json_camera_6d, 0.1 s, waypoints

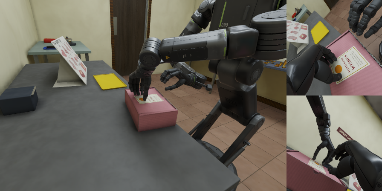R 109 -51 677, -84 51 -19, -33 -75 -57, 28, tips 15 25 124, 21 68 125, 4 68 125, -13 69 122, -27 71 109. L -3 -5 629, -5 90 43, 32 42 -85, 40, tips 14 -17 125, 21 -72 126, 4 -72 126, -12 -70 122, -27 -72 109. Base. Camera 1143, 5 -90 -43
{"right": {"position": [0.109, -0.051, 0.677], "rotation": [0.435, 0.414, -0.799, -0.332, -0.752, -0.570], "gripper": 0.028, "thumb": [0.015, 0.025, 0.124], "index": [0.021, 0.068, 0.125], "middle": [0.004, 0.068, 0.125], "ring": [-0.013, 0.069, 0.122], "little": [-0.027, 0.071, 0.109]}, "left": {"position": [-0.003, -0.005, 0.629], "rotation": [0.946, -0.094, 0.310, 0.320, 0.424, -0.847], "gripper": 0.040, "thumb": [0.014, -0.017, 0.125], "index": [0.021, -0.072, 0.126], "middle": [0.004, -0.072, 0.126], "ring": [-0.012, -0.070, 0.122], "little": [-0.027, -0.072, 0.109]}, "base": [0.000, 0.000, 0.000]}

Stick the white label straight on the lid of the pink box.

{"right": {"position": [0.098, -0.102, 0.716], "rotation": [0.434, 0.416, -0.799, -0.329, -0.752, -0.570], "gripper": 0.028, "thumb": [0.015, 0.025, 0.124], "index": [0.021, 0.068, 0.125], "middle": [0.004, 0.068, 0.125], "ring": [-0.013, 0.069, 0.122], "little": [-0.027, 0.071, 0.109]}, "left": {"position": [0.027, -0.010, 0.636], "rotation": [0.947, -0.091, 0.307, 0.316, 0.424, -0.849], "gripper": 0.031, "thumb": [0.015, -0.023, 0.124], "index": [0.021, -0.070, 0.125], "middle": [0.004, -0.070, 0.125], "ring": [-0.012, -0.070, 0.122], "little": [-0.027, -0.072, 0.109]}, "base": [0.001, 0.000, 0.000]}
